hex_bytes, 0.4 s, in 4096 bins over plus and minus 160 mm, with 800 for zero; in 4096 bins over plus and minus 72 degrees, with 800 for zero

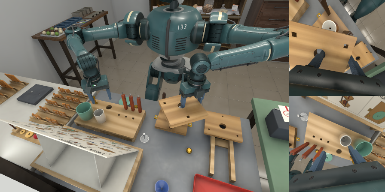R -249 495 512, 0 100 1, -96 0 -27, 71. L 176 502 457, 0 100 0, 96 0 26, 72. Base. Camera 1418, -5 69 72, 100 7 0

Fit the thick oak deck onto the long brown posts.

7D29BBA697FC80379859E9C97A98087FB7FAB28731800800800
